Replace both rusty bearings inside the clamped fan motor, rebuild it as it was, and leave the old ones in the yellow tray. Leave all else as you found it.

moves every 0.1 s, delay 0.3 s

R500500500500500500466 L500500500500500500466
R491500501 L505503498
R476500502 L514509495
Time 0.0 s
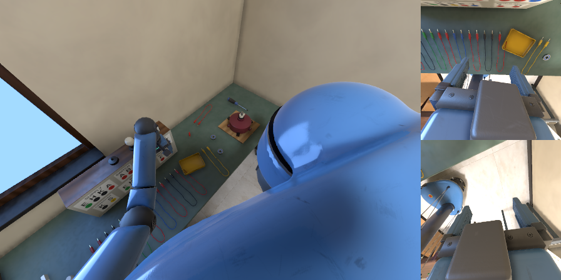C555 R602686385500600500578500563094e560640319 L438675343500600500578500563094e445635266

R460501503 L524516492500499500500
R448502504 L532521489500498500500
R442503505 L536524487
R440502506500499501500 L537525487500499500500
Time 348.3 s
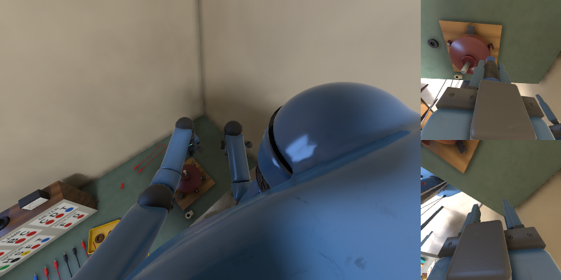C555 R522692355500600500503500600052e533655279 L471689358500600500589500546030e460622279

L500501499500559500500
L500501499501560500500
L500501499501560500500
L500501499500559501500
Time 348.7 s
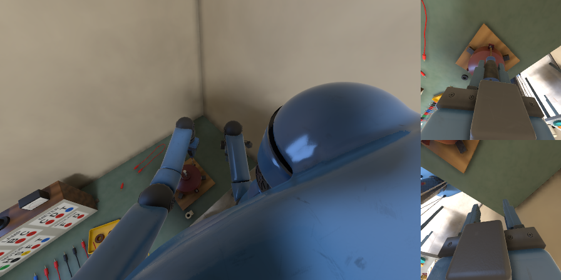C555 R522692355500600500503500600052e533655279 L472690358500600500591500459030e460621279

L500501500500555501500
L500498500500534500500
L500494500500508500500
L500494500500477500500
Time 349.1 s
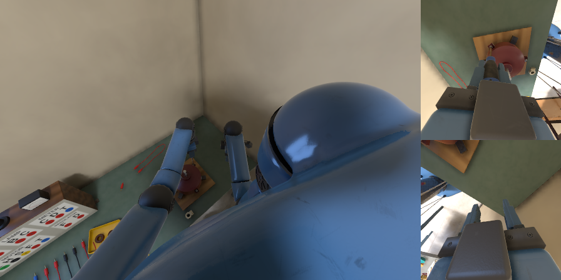C555 R522692355500600500503500600052e533655279 L472690357500600500525500403030e460622279

L500497500500453500500
L500499500500443500500
L500499501500441500500
L500499501500441500500
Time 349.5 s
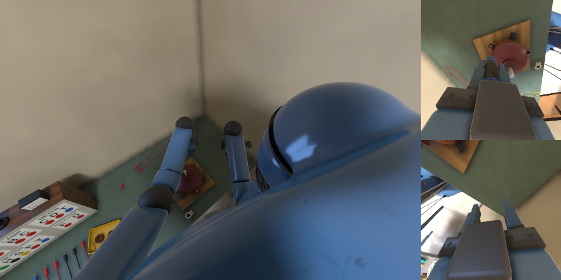C555 R522692355500600500503500600052e533655279 L472688357500600500531500405030e460622278

L500499501500441500500
L499500500500440500500
L499500499500440500500
L499500499500441499500
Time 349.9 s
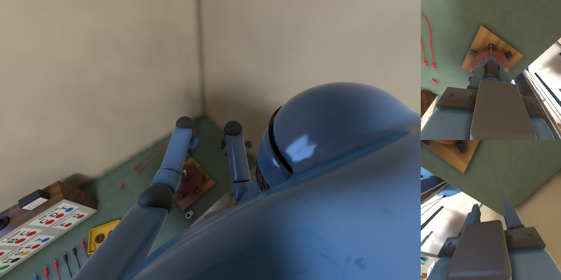C555 R522692355500600500503500600052e533655279 L472688358500600500593500464030e460622279

L499499499500441499500
L499499499500441500500
L500499500500441500500
L500499500500441500500
